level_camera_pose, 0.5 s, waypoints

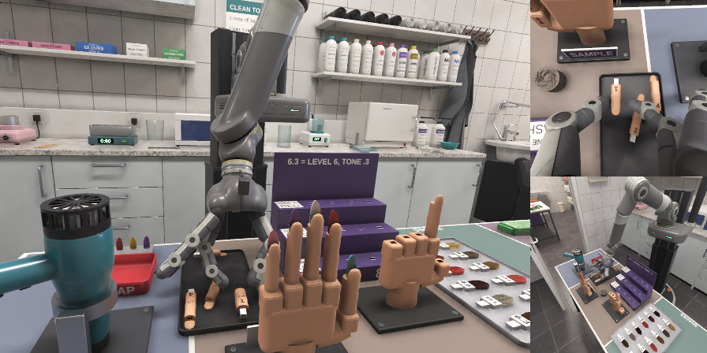R -34 286 469, 7 87 -49, -99 0 -15, 31, tips 0 -29 176, 30 122 159, 0 26 178, -30 123 159. Camera 342, 1 22 97, 100 -5 0
R491572367507587451401500485031t500500500i500500500m500500500r500500500

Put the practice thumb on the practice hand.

R492577368505586450402496483021t500504499i500501498m500495499r500500499
